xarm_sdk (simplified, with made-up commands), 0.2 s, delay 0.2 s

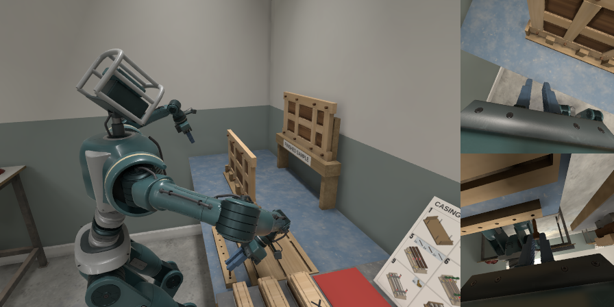R 273 -316 77, -74 20 -64, -25 -97 0, 12. L 407 402 298, 40 10 -91, -7 -99 -14, 22. Base. Camera -16 -929 692, 42 85 -33, 89 -45 -3
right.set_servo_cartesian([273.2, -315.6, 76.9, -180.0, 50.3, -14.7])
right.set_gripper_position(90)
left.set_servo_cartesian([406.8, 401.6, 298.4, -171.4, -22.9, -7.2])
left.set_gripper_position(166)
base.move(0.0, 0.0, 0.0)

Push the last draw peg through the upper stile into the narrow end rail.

right.set_servo_cartesian([273.6, -315.5, 95.8, -180.0, 50.4, -14.7])
right.set_gripper_position(0)
base.move(0.1, 0.2, 0.0)
